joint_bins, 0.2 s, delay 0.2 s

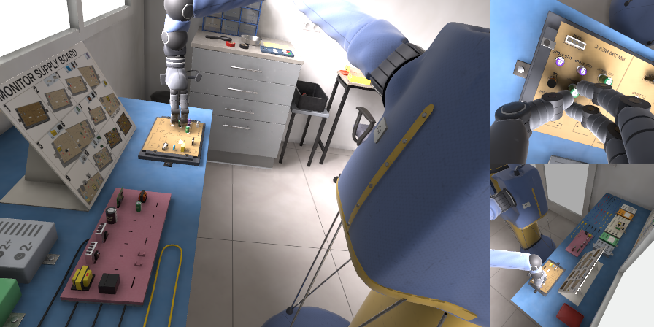R joints 120 53 -126 109 -73 19 25, 686 -379 49, -10 7 -99, -46 88 11, 0, tips 0 -10 175, 15 15 179, -15 1 174. Torso joints 578. Camera 427 577 531, 0 -84 -53, -98 -11 17

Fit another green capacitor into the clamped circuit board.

129 128 128 129 127 128 128 1 128 123 130 128 133 130 128 130 129 128
